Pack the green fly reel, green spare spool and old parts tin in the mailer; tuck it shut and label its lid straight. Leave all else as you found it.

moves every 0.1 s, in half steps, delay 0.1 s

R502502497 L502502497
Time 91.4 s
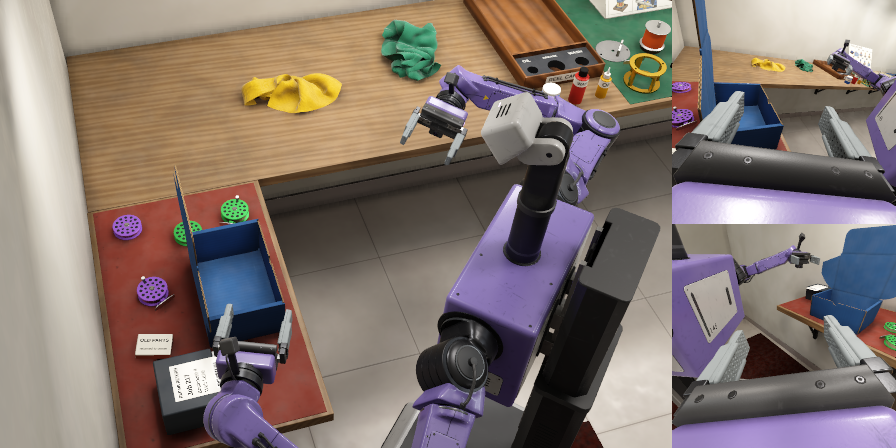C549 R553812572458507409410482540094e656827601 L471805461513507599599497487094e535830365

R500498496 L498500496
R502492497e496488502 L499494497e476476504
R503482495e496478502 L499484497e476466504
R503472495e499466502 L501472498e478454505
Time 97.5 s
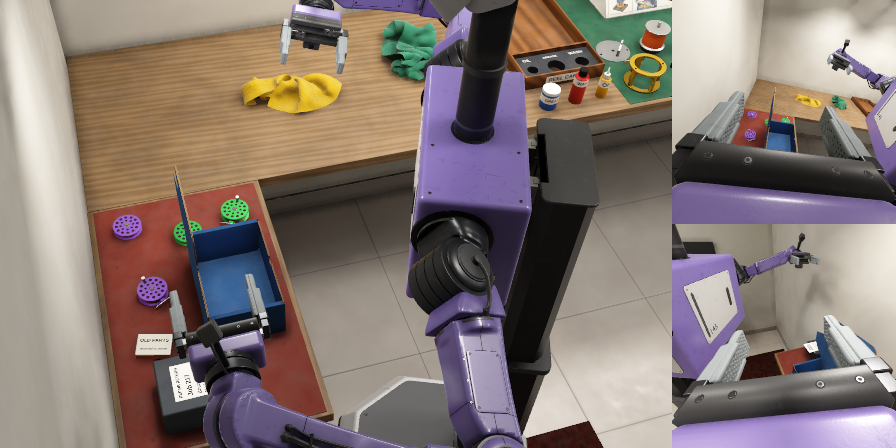C549 R493743556497507400402482502094e577758622 L460736422474507596596497527094e557761359

R476512504497512501500
R454522514496522500500
R435528521493532500500
R419534527491538499500
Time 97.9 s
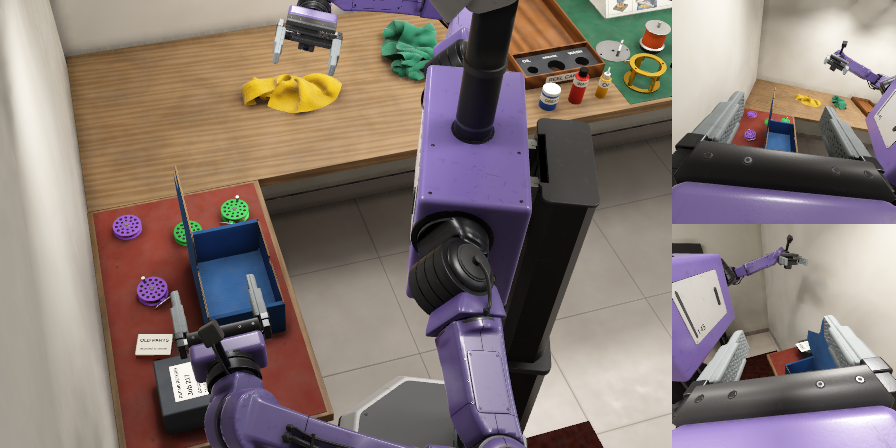C549 R487745558488505401402482511094e577758622 L460736422474507596596497527094e557761359

R413536530490542501500
R409538533490544501500
R409538533490546501500
R411538534491546499500
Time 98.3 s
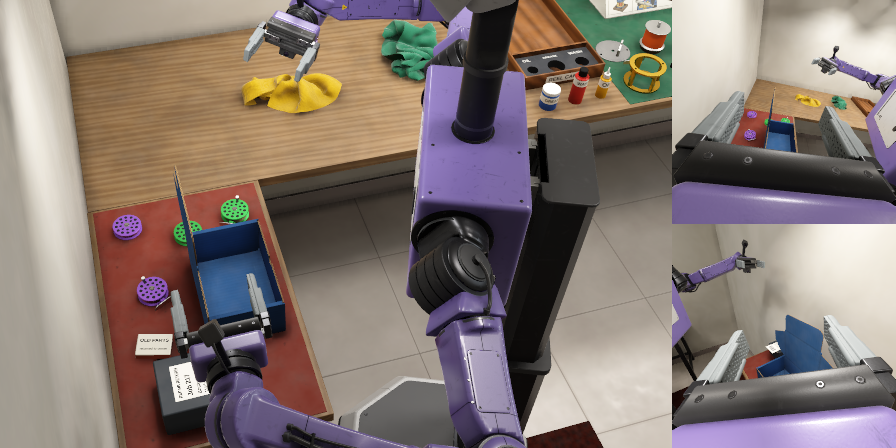C549 R471751565464498407408483536094e577758622 L460736422474507596596497527094e557761359

R411538534491544499500
R412538535490544501500
R415538534490544501500
R425536533493546500500
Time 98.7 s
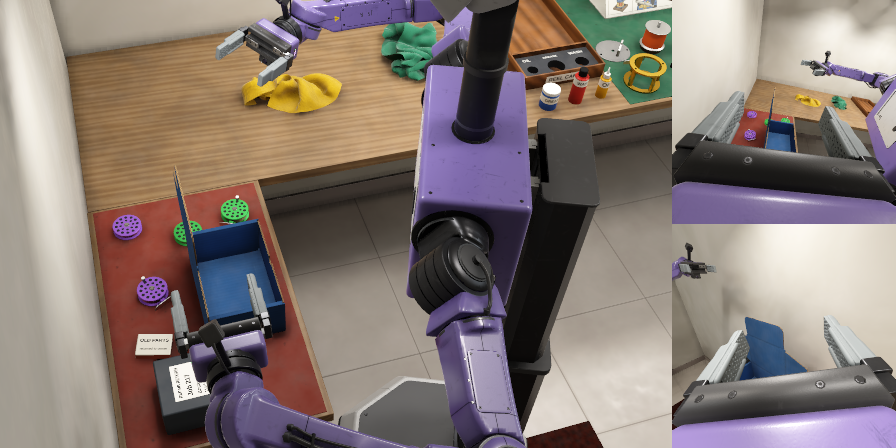C549 R455758571440492420421485560094e574756623 L460736422474507596596497527094e557761359

R441534529498546499500
R468532525506544499500
R490530515514542497500
R500528507519538493500
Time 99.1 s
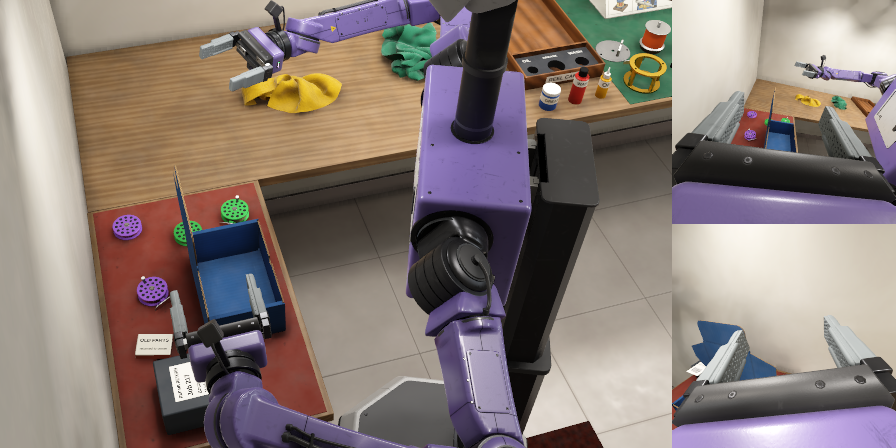C549 R444764577421492439440485579094e571756624 L460736422474507596596497527094e557761359

R501532498522534488500
R491538492524528480500
R482542487525526475500
R477542483523522474500
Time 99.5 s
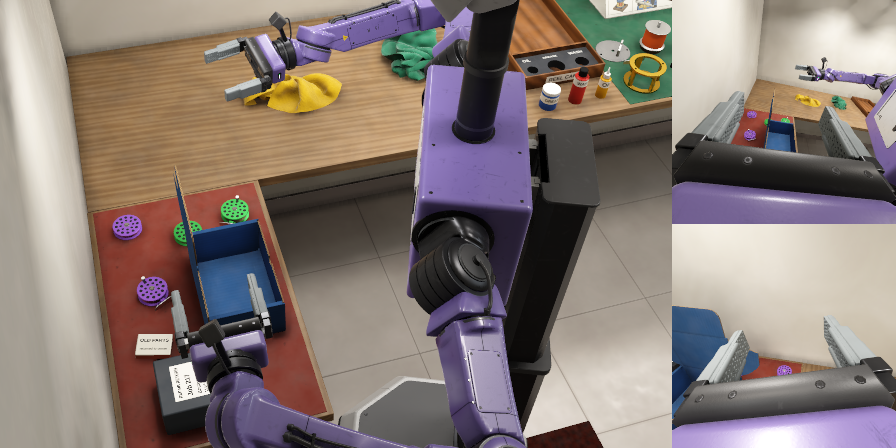C549 R443770578410507456456478587094e575758623 L460736422474507596596497527094e557761359

R476542478520518475500
R478544475520514475500
R478548472522508472500
R479556470524502470500
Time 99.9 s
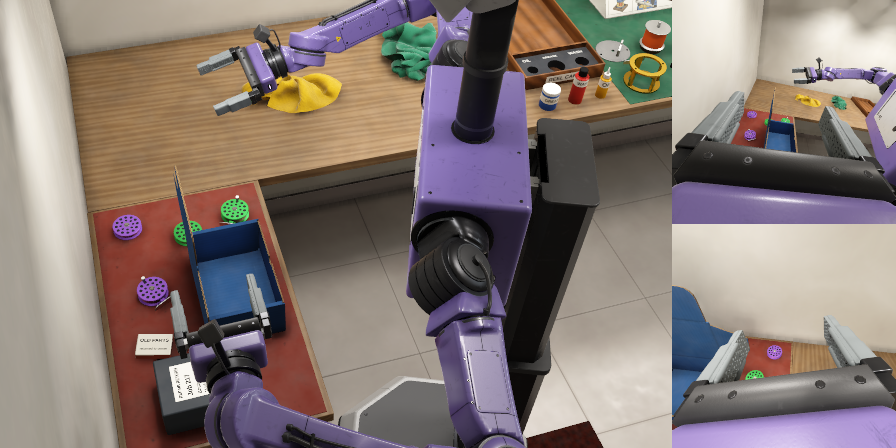C549 R439778575409526468462474588094e567750624 L460736422474507596596497527094e557761359

R481562467523494467500e431488497 Le473484495
R483562463522488464500e430490494
R486562463522484464500
R492562464521480466491
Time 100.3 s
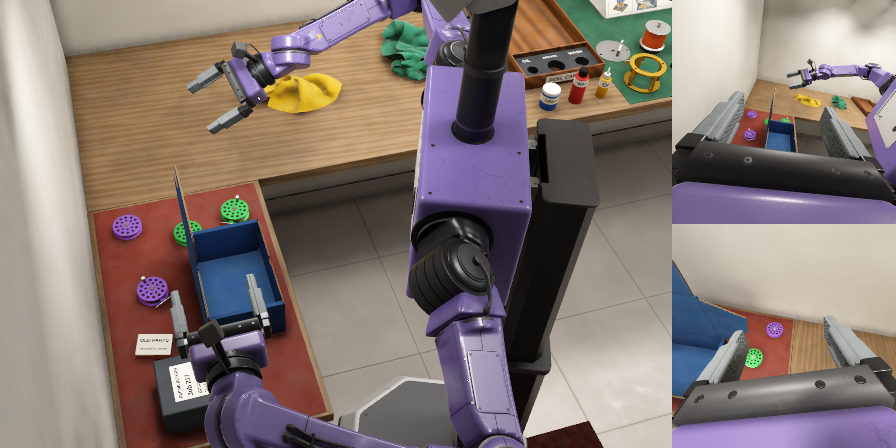C549 R435788571418548470453470583094e556747624 L460736422474507596596497527094e557761359

R500570469518478467500
R511582474516474467500
R526598481512472470500
R538610488509468470500
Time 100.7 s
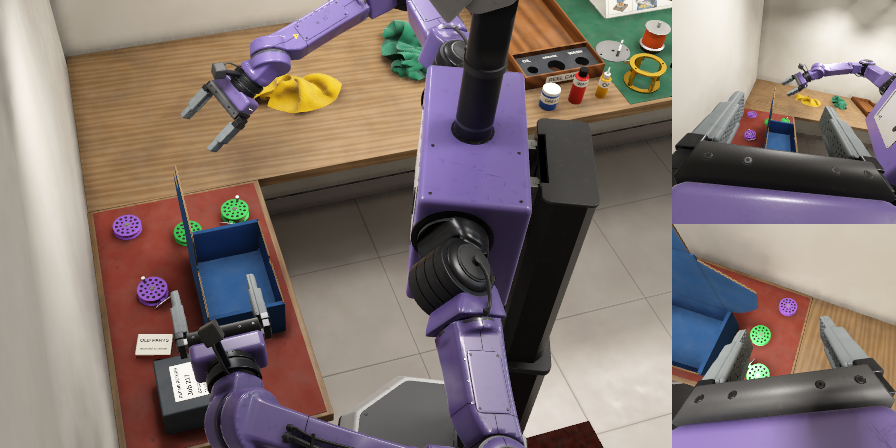C549 R434800567434567466436473572085e545744622 L460736422474507596596497527094e557761359

R546618494506468471500
R548620495506466471500
R548620495506466471500
R548618495506466471500
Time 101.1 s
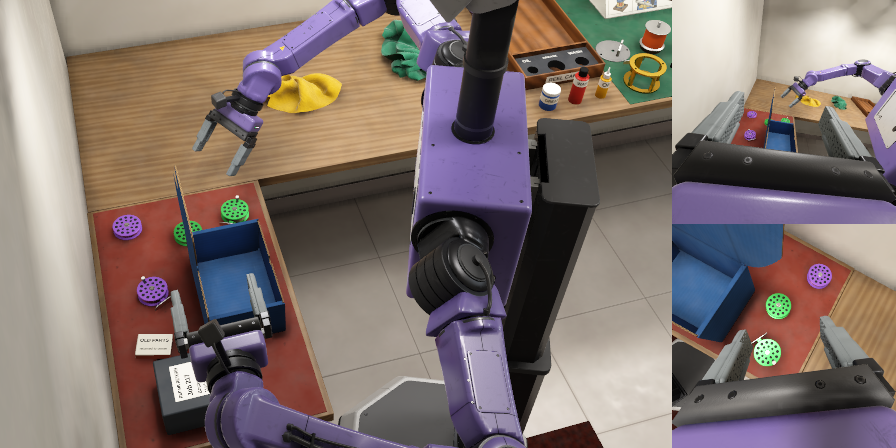C549 R441821567455578457419484556085e539746621 L460736422474507596596497527094e557761359

R545612495507468474500
R543600496506472475500
R533576497504478482500
R524550496503486488500
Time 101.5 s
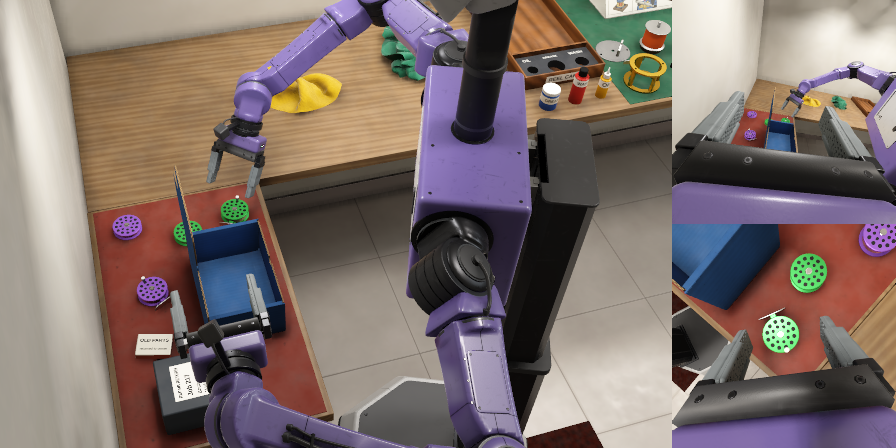C549 R448841567477585453408497539085e531751617 L460736422474507596596497527094e557761359

R514524497
hold
hold
R505500496503500499500
